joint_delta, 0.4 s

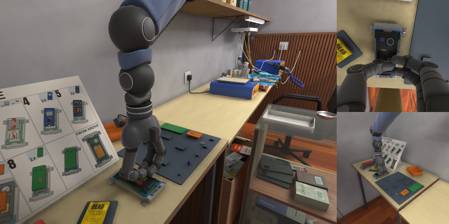R joints 99 -3 -124 108 -55 -2 -86, 557 166 807, 1 0 -100, 23 -97 0, 0, tips 0 -8 158, 15 6 159, -15 6 159. Torso joints 743. Camera 208 387 1150, 69 -62 -37, -67 -74 -2

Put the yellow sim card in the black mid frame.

R502500502503499501502500t500501500i500500500m500500500
